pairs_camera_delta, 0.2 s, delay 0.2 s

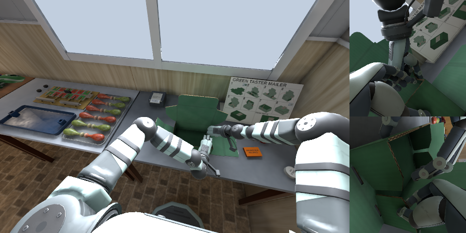R 222 106 748, 12 21 97, -98 -15 15, 0, tips 14 38 103, 14 46 105, 6 38 52, -8 36 47. L 182 161 684, 22 14 97, -30 95 -6, 57, tips 13 -5 104, 18 -74 105, 3 -74 105, -10 -75 103. Base. Camera 696, 0 -65 -76

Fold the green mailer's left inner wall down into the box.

R: position x=+1 y=+1 z=-1 rotation rx=+11.3 ry=+2.3 rz=-1.5 grip=+1 thumb thumb_x=+5 thumb_y=+29 thumb_z=-18 index index_x=+9 index_y=-35 index_z=-26 middle middle_x=+0 middle_y=+0 middle_z=+0 ring ring_x=+0 ring_y=+0 ring_z=+0 | L: position x=+0 y=+0 z=+1 rotation rx=+0.2 ry=+0.0 rz=+0.0 grip=-2 thumb thumb_x=-1 thumb_y=-2 thumb_z=+0 index index_x=+0 index_y=+0 index_z=+0 middle middle_x=+0 middle_y=-1 middle_z=+0 ring ring_x=+0 ring_y=+0 ring_z=+0 | base forward=+0 left=+0 turn_left=+0.0
